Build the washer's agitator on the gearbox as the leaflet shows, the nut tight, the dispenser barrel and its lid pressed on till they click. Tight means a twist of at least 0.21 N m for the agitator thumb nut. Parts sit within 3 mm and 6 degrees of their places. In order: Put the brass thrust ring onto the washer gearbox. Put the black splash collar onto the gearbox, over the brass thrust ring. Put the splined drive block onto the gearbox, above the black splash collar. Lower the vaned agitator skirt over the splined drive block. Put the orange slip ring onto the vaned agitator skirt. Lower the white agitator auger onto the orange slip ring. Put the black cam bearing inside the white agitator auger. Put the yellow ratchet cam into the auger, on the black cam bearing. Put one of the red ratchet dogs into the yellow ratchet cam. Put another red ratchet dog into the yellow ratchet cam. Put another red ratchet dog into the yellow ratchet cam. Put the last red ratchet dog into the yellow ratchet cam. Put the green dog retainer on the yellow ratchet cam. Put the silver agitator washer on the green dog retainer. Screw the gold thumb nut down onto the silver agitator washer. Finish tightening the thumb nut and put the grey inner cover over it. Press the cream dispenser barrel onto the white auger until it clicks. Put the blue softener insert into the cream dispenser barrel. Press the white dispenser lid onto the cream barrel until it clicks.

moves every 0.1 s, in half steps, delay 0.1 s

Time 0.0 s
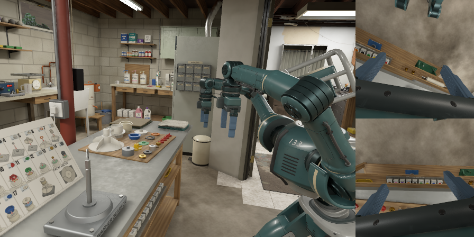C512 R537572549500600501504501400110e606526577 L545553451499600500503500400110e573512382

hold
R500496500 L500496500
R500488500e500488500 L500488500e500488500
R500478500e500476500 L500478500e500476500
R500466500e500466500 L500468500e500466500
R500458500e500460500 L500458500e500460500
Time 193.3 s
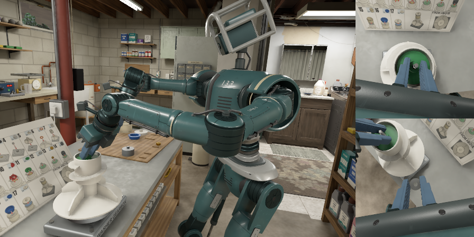C512 R442558452471591469427500568020e455520543 L429568420448581527546500589020e524532371

hold
hold
L501504498
L501502498498500499514
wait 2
L501500503501500498500
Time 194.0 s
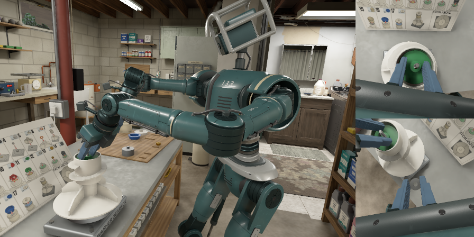C512 R442558452471591469427500568020e455520543 L429569419449582526546501589034e524531371

L501498503
L501484503
L500464500
L505442494
R499500497 L511434481
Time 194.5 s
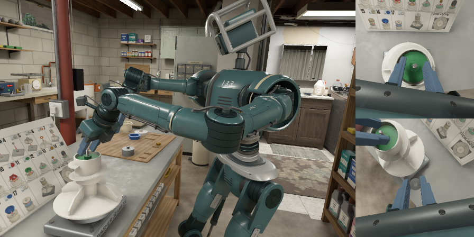C512 R442558452471591469427500568020e455520543 L430559418449582526546500589034e524528371

R494500479 L529452450497500496500
R488500456 L545476420495498491500
R480500430 L552490407495498491500
R473500414 L548494414497500492500
R471500408 L538496436498500495500
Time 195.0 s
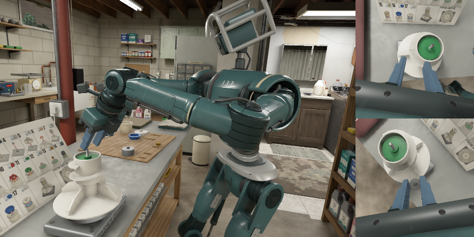C512 R438558438472591469427500568020e454519529 L441554399454586523545500589034e535524362

R474500412499498502500 L525496457497500496500
R479500430 L513498477499500497500
R484498450
R492498476
hold
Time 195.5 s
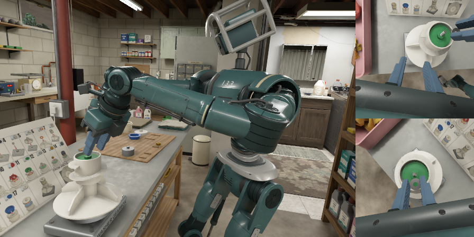C512 R433558422471591469426500567020e457519512 L444553393455586523545500589034e539524359

R500500500
hold
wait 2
L499500502
hold
hold
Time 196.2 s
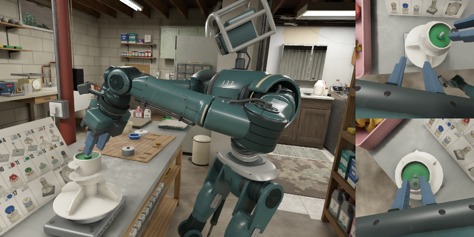C512 R433558422471591469426500567020e457519512 L444553394455586523545500589034e539524360

hold
R491502491
R483504485500502500500
R485508484
R491510491
R495512496
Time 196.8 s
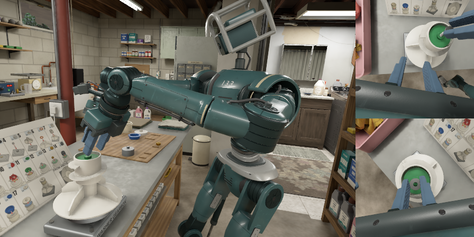C512 R430559419471591469427500568020e458519509 L444553393455586523545500589034e539524360

R498512499
R500512500
R500512500
R500510500
R500508500
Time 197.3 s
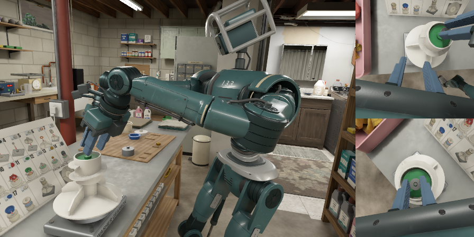C512 R430562419471591469427500568020e458521509 L444553394455586523545500589034e539524360

R500506500
hold
hold
hold
R500504500
R500508500
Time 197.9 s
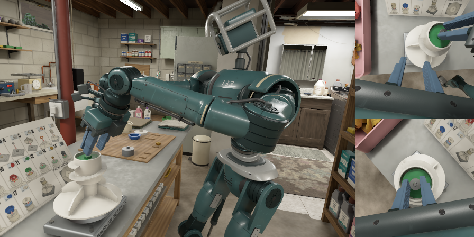C512 R430563419471591469427500568020e458522509 L444553394455586523545500589034e539524360

hold
hold
hold
R500508500
R500516500
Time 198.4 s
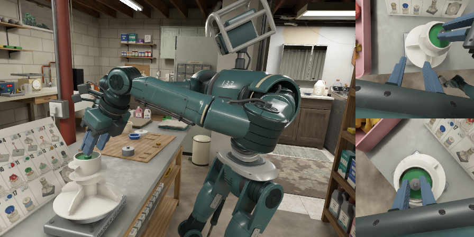C512 R430565419471591469427500568020e458522509 L444553394455586523545500589034e539524360

R500518500
R500516500
R500512500
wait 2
R500506500 L498500499
R500502500503500499510
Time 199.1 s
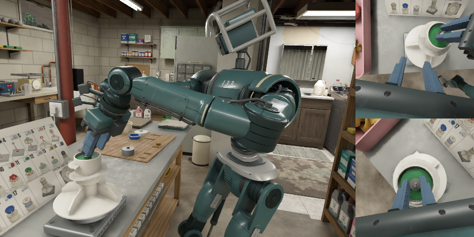C512 R430567419471590468427500568020e458523509 L444553394455586523545500589034e539524360

hold
hold
hold
R500496500
R500482500
